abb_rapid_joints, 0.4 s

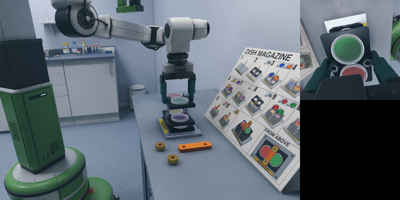R joints -79 79 91 123 -80 -96 7, 657 103 112, 0 0 -100, -78 -63 0, 86. Torso joints 403. Base. Camera 922 -524 333, -49 81 -31, 86 50 -4
MoveAbsJ [-78.6,78.8,90.7,122.7,-80.2,-95.5,7.4], vmax, fine, tool0;
g_MoveTo 85.9;
Set_torso [402.9];
Set_base [0.0,0.0,0.0];

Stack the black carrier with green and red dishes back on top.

MoveAbsJ [-79.3,76.1,94.4,121.7,-75.9,-93.7,8.5], vmax, fine, tool0;
g_MoveTo 77.0;
